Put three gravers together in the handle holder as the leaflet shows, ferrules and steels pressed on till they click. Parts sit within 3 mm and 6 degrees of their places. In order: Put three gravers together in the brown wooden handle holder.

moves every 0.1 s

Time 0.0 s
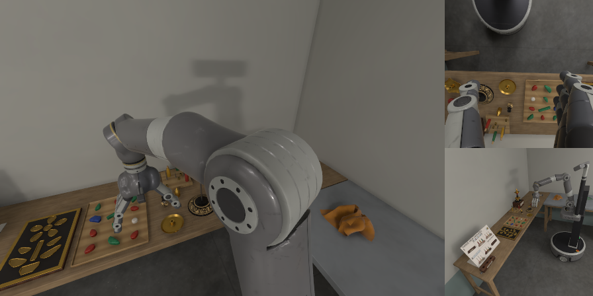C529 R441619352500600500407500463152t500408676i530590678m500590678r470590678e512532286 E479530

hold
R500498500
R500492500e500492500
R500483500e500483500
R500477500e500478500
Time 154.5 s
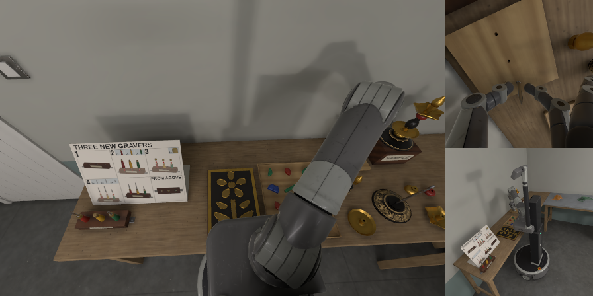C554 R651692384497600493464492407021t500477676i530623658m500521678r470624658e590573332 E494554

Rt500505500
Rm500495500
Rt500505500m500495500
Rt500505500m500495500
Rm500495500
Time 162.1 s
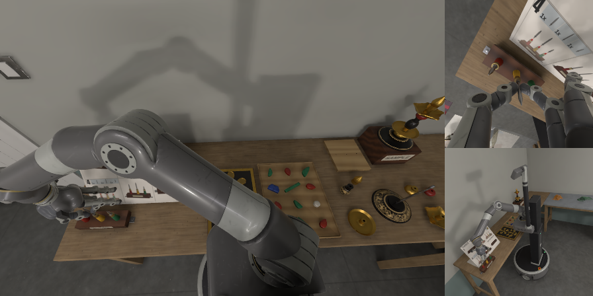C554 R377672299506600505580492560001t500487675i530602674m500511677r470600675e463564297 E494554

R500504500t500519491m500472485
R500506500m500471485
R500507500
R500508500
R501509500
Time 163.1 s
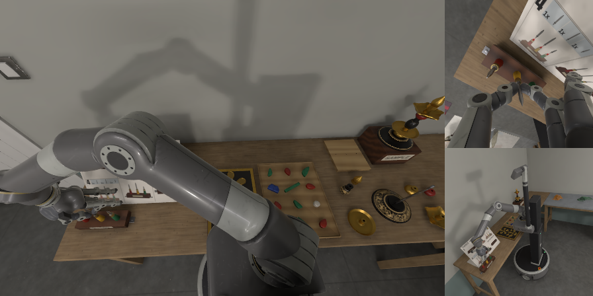C554 R376675299506600505580492560000t500488674i530602674m500511677r470600674e462565297 E494554

hold
hold
hold
hold
R500500500
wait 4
Rt500510495i500504498m500483492
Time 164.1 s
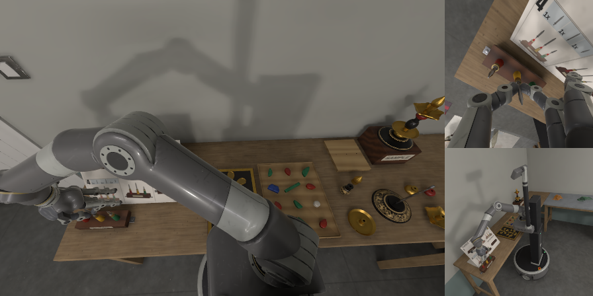C554 R376674299506600505580492560000t500488675i530602674m500511677r470600674e462565297 E494554

Rt500501500i500501500m500498500
Rt500499500m500501500
Rt500497500m500502500
Rt500496500m500503500
Rt500492500i500506496m500507500r500506497
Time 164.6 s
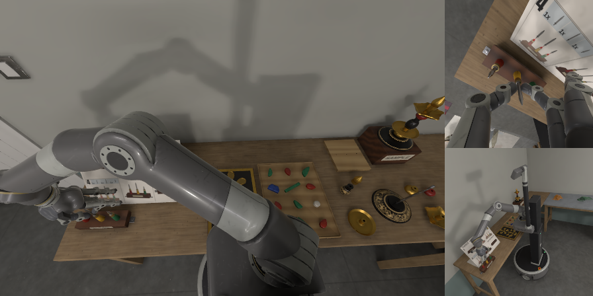C554 R376675299506600505580492560007t500484675i530601675m500515678r470600674e462565297 E494554

Rt500486501i500508495m500513500r500514491
Rt500488501i500515490m500511500
Ri500520486r500510493
Ri500515488r500511491
Rr500511491
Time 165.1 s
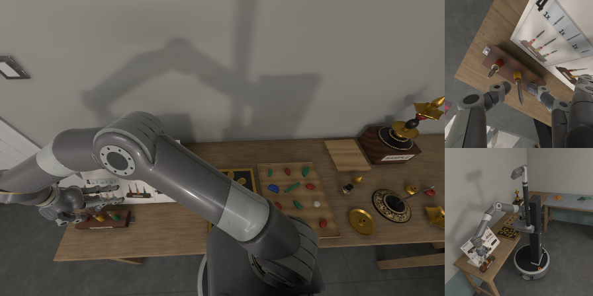C554 R376675299506600505580492560031t500472676i530618663m500526678r470617663e462565297 E494554

Ri500505496
R501496500
R501489500r500502498
R502477500i500505496
R501462500i500504496
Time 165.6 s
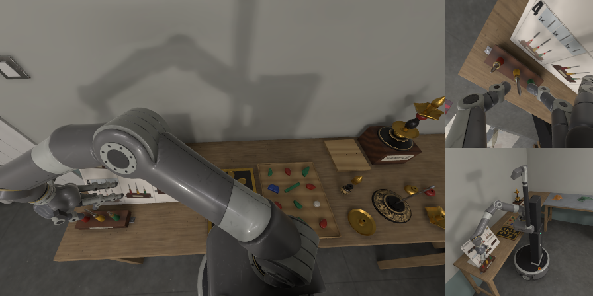C554 R377667299506600505580492560032t500471676i530622659m500526678r470624657e464562296 E494554

R503454497
R509455490
R517465481
R526480472
R527492470e519479493
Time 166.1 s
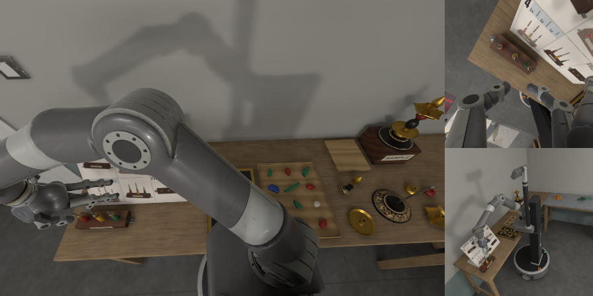C554 R385649289505600505580493560032t500471676i530625657m500526678r470624657e473548291 E494554

R521497477
R513499486
hold
R501500498
hold
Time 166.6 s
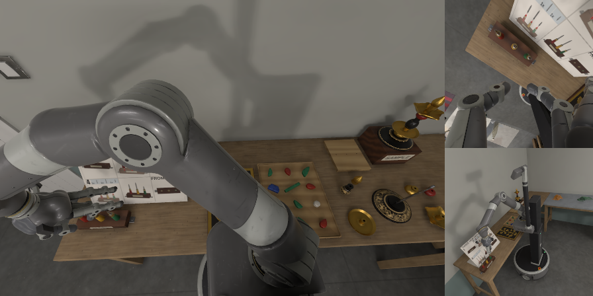C554 R390649284506600505580492560032t500471676i530625657m500526678r470624657e478544289 E494554

hold
hold
hold
hold
hold
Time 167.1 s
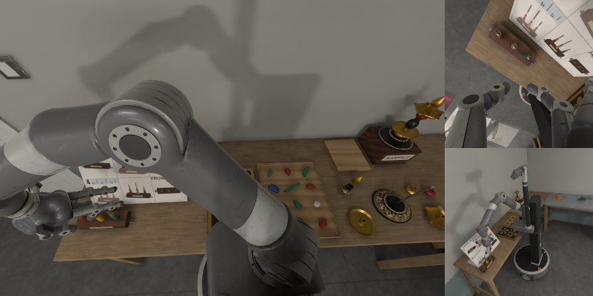C554 R390649284506600505580492560032t500471676i530625657m500526678r470624657e477544290 E494554

hold
hold
hold
hold
hold
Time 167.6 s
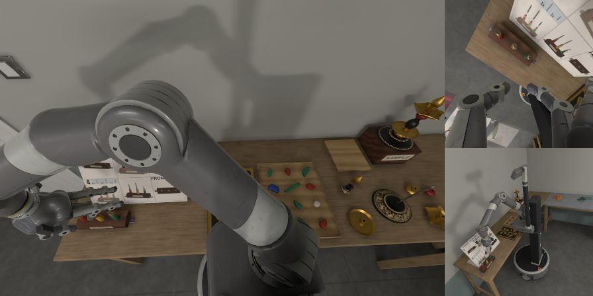C554 R390649284506600505580492560032t500471676i530625657m500526678r470624657e477544290 E494554

done
